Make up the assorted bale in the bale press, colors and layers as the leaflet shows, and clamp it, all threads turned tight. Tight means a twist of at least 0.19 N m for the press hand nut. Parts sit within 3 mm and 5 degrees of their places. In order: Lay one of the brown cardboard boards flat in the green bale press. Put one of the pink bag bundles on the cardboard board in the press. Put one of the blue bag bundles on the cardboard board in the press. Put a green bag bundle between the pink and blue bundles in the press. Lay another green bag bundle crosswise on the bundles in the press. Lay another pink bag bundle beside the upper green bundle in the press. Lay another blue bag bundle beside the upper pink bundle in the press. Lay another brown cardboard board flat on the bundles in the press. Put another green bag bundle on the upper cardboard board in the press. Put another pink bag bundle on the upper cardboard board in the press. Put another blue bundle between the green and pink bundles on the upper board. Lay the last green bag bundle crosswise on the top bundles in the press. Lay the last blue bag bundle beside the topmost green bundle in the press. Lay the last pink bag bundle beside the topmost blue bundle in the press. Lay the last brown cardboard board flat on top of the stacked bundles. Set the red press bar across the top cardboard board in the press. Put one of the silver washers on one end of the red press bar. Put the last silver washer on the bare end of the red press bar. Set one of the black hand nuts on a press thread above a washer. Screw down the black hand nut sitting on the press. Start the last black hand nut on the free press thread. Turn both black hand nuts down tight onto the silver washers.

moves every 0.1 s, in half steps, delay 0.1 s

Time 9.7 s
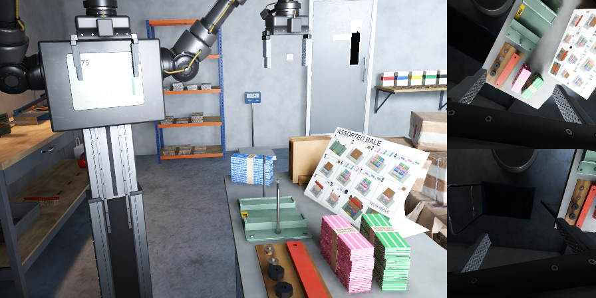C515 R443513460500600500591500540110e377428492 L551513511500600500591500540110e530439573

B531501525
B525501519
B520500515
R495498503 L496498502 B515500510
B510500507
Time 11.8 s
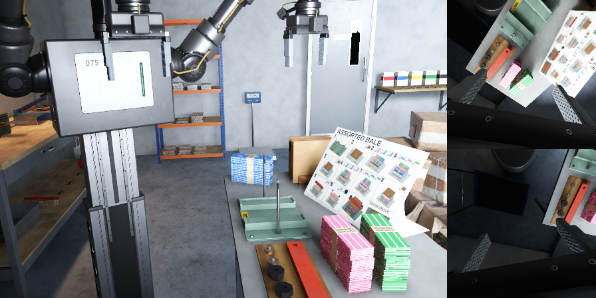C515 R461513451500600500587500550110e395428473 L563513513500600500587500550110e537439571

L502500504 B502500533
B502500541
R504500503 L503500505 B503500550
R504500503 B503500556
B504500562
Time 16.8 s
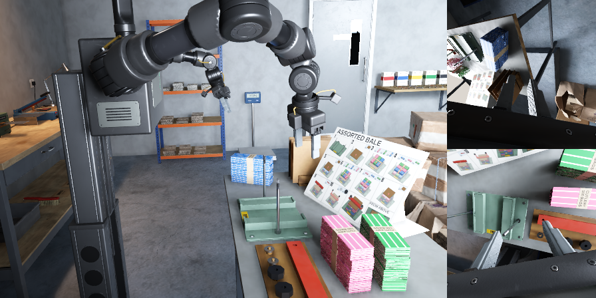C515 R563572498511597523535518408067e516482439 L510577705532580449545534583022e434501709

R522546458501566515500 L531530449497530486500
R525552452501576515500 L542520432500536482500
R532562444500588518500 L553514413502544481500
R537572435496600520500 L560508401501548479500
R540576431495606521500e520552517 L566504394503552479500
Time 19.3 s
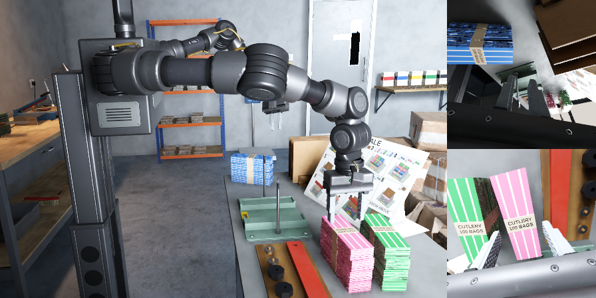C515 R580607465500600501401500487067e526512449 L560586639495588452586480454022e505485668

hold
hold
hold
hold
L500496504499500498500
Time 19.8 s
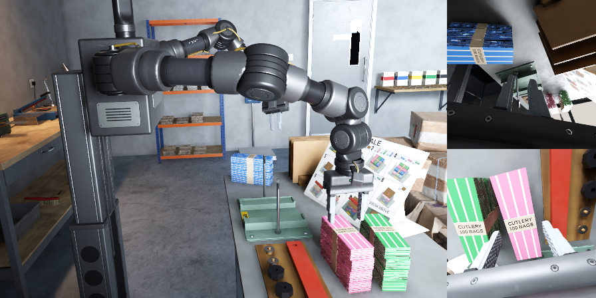C515 R580608465500600500401500487067e526512449 L560586639495588452586480454022e505485668

L501490511500500496500
L503484519502498495500
L503476523501498493500
L502470530503496492500
L502466535502496490500
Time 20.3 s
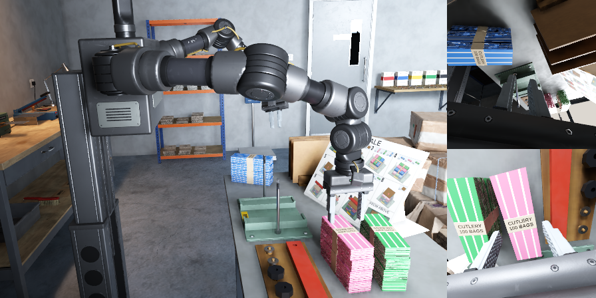C515 R580607465500600500401500487067e526512449 L560583642498588453586477454022e503483670

L501462542503494487500
L501456547502494486500
L498452550504494485500
L495448554504492485500
L492444555503492483500
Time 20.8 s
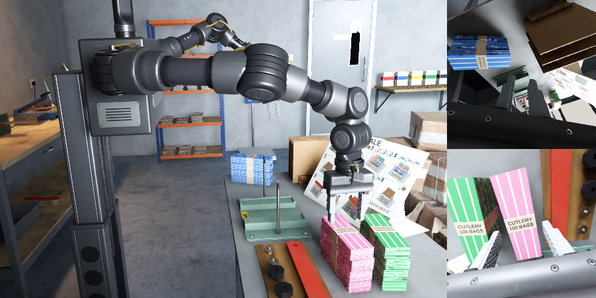C515 R580607465500600500401500487067e526512449 L561574652510589455585469458022e495476676

L489442559502490481500e440462532
L484442562501490479500
L480442563501490479500
L475446566502488481500
L469450569502488481500
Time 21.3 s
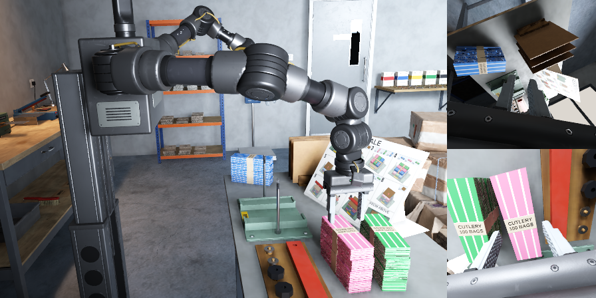C515 R580608465500600501401500487067e526512449 L558560666527586457582456464022e480468684

L463456570500486482500
L456464569500484482500
L452472569499484485500
L448482566498484487500
L445492561495484489500
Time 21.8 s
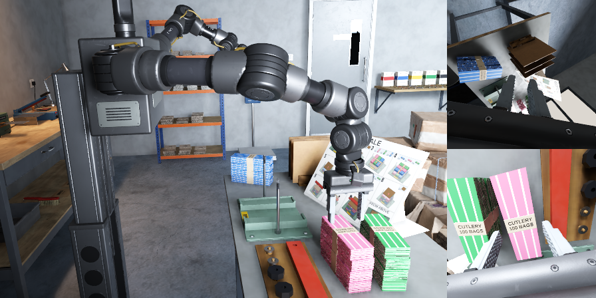C515 R580607465500600501401500487067e526512449 L549550683545581462579444474022e458466694

L444504553493484490500
L446514540491486491500
L450524529491488491500e427546529
L454534516489490492500e434558528
L460544504488492495500e440568528
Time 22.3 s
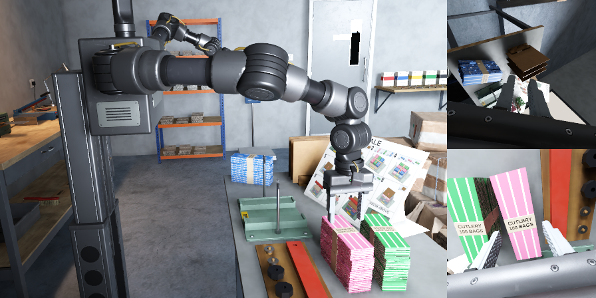C515 R580607465500600501401500487067e526512449 L536552694556575464576436487022e438473702

L465554493489496496500e454576525
L475560481490500498500e464578522
L480566470490502498500e476584519
L488570459491506500500e490588516
L496570446492510502500e500584513
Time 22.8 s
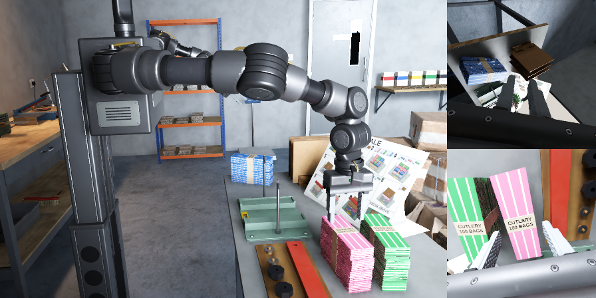C515 R580607465500600501401500487067e526512449 L528564692560569459574433495022e427491707

L503568434493514504500e517580512
L509564424495518503500e530576507
L515554414498524501500
L516550407501526502500
L520540405503530501500e559556497
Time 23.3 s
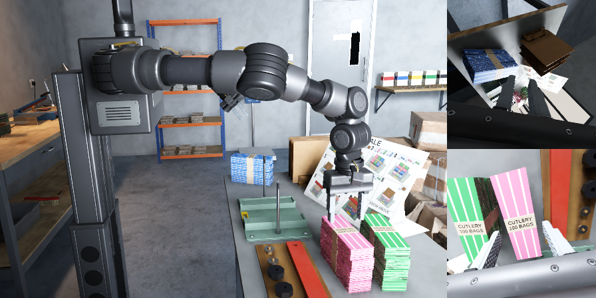C515 R580607465500600500401501487067e526512449 L529580676553567448574434489022e432510710

L522532404504532500500e569540495
L523522406509534500500e578528490
L520516410513536500500e581520487
L518508415517538498500e581508484
L516504425519538497500e578494481
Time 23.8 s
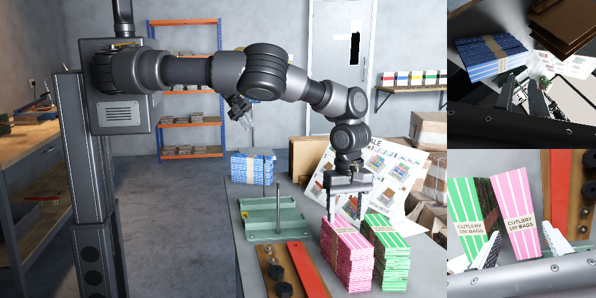C515 R580607465500600500401500487067e526512449 L534588654538571440568435467022e448520708

L514498437521536496500e575484481
L512494447522536496500e574476479
L511490459526536494500e569470477
L510488471527534496500e565460474
L510484479529532495500e562452476
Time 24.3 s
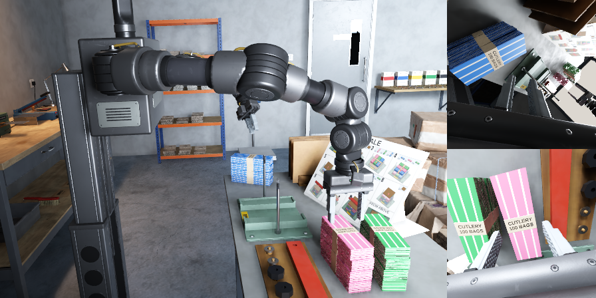C515 R580607465500600500401500487067e526512449 L537588639522580444551442437022e466516703

L509482491530530494500e555448471
L509478500530528494500e548448472
L509476509531526496500e546442471
L508474516531522496500e538442472
L510470520531520496500e531438473
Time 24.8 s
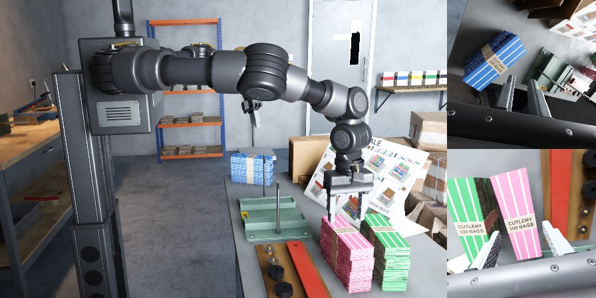C515 R580608465500600500401500487067e526512449 L539583638514591461530458414022e479504697

L510470524529518495500e525442474
L507470528527518496500e521444474
L507468528525516496500e517450476
L505468529525512496500e513454478
L505470529523510497500e510456479
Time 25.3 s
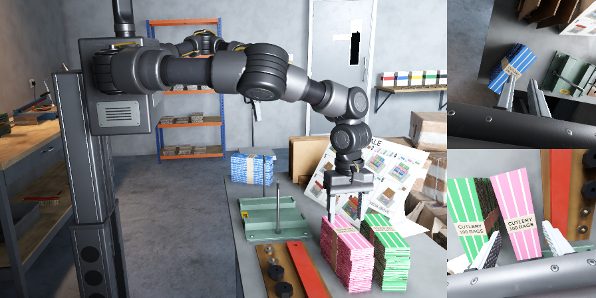C515 R580607465500600500401500487067e526512449 L541576643513597481515479403022e484490691

L504472527521508496500e506460481
L505474524519508497500e504464485
L504476522514506497500e504470485
L503482519513504498500e500476491
L501486515509502500500e501484493
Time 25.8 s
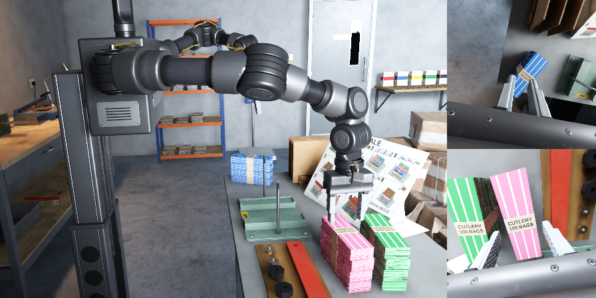C515 R580607465500600500401500487067e526512449 L543569650515599496507495400022e486481687

L500490509506502499500e503488492
L501494506
L501498502
hold
hold
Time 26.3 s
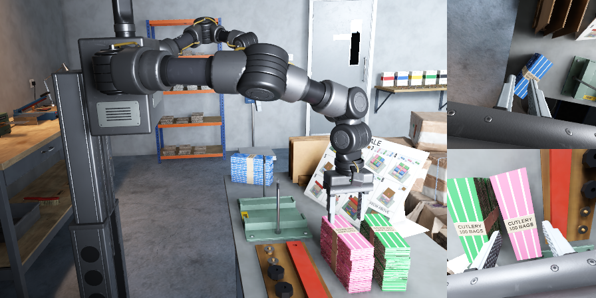C515 R580607465500600500401500487067e526512449 L543567652516599501506500400022e486478686

hold
hold
L498500501
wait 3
L520506490e518510491
L541516480e540522478
L567526464
L585534456
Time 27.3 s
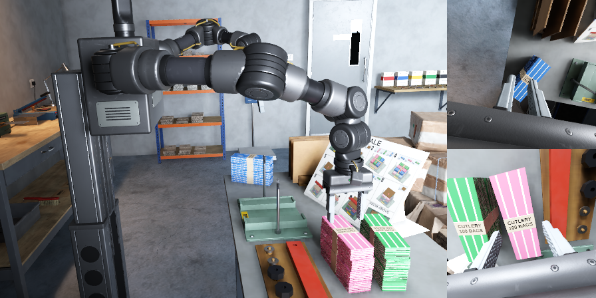C515 R580607465501600500401501487067e526512449 L548569650516599500506500400022e489480684

L596536450
L596536450
L595536448
L594536451
L596536450
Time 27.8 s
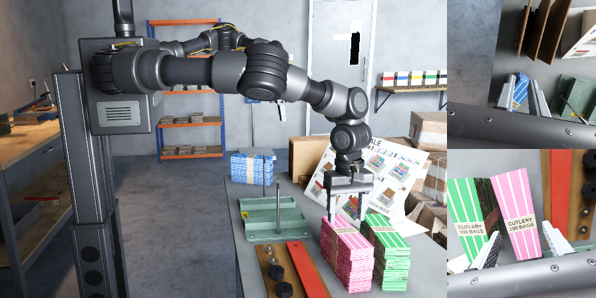C515 R580607465500600500401501487067e526512449 L570578638515599501506500400022e507487667

L596536450
L596536450502502499500
L591534455
L573528462
L551520472
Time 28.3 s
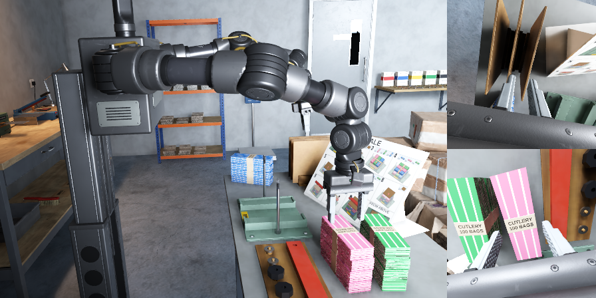C515 R580608465500600500401500487067e526512449 L592586627515599501505500400022e522498641

L527508487
L512502496
hold
hold
hold
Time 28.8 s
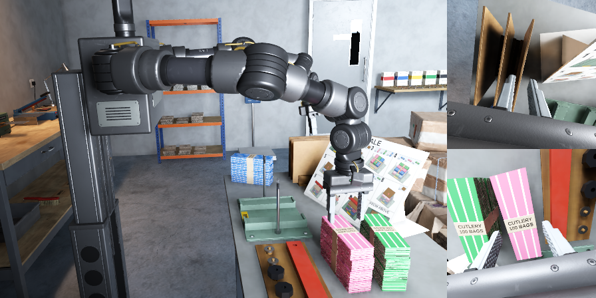C515 R580607465500600500401501487067e526512449 L597588624515599501505500400022e525504628

L503514501
L503532501502498499500
L504544503
L504544503
L505540502
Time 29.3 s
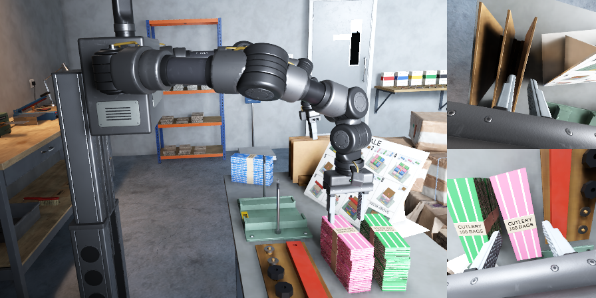C515 R580607465500600500401500487067e526512449 L598594624516599502506501400022e526508627

L506534499
L504522500
hold
hold
hold
